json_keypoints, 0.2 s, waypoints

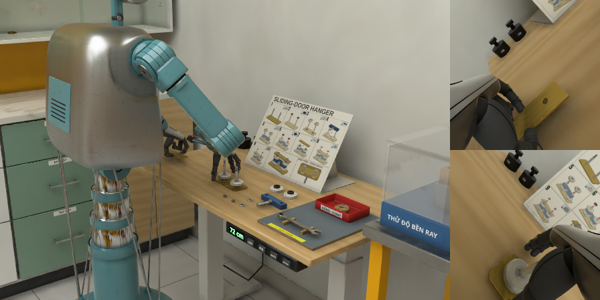R 430 -70 25, 0 0 -100, 98 17 0, 96, tips 15 -10 123, 21 104 125, 4 104 126. L 406 231 18, 0 -1 -100, -100 1 0, 17, tips 17 -25 107, 18 -68 108, 6 -45 63. Base. Camera -743 -1645 749, 57 76 -31, 80 -60 0
{"right": {"points": [429.7, -70.2, 145.4, 372.4, -80.4, 25.5, 486.6, -60.3, 25.4], "thumb": [15.0, -10.3, 123.4], "index": [21.3, 103.6, 124.8], "middle": [4.0, 104.1, 125.5]}, "left": {"points": [406.6, 231.7, 137.5, 388.0, 231.0, 17.6, 424.8, 230.5, 17.5], "thumb": [17.1, -24.5, 106.5], "index": [17.8, -67.8, 108.3], "middle": [6.4, -44.8, 63.0]}, "base": [0.0, 0.0, 0.000]}

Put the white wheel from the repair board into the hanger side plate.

{"right": {"points": [429.7, -70.2, 160.4, 372.4, -80.4, 40.5, 486.6, -60.3, 40.4], "thumb": [15.1, -9.7, 123.9], "index": [21.2, 103.3, 125.1], "middle": [4.0, 104.0, 125.6]}, "left": {"points": [406.5, 231.7, 138.0, 395.5, 230.9, 18.0, 417.2, 230.6, 18.0], "thumb": [16.6, -30.0, 103.8], "index": [18.5, -59.4, 105.1], "middle": [6.4, -44.3, 63.6]}}
